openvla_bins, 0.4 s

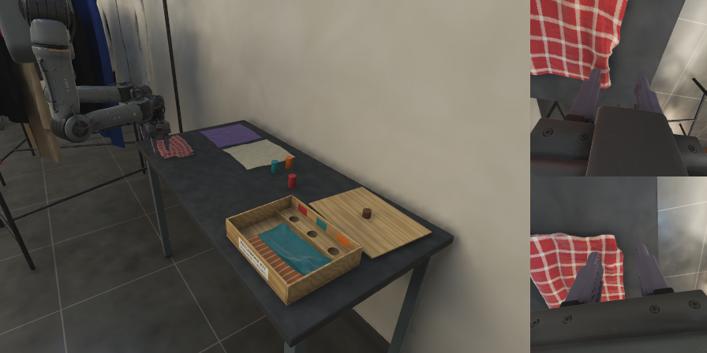R -466 -125 1451, 0 88 48, -84 26 -48, 43. L -563 -198 1580, -1 88 48, -83 26 -48, 44. Base. Camera 1402, 1 -88 -48

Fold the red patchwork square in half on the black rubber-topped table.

170 104 146 128 128 128 124 170 104 146 128 128 128 118 128 128 128
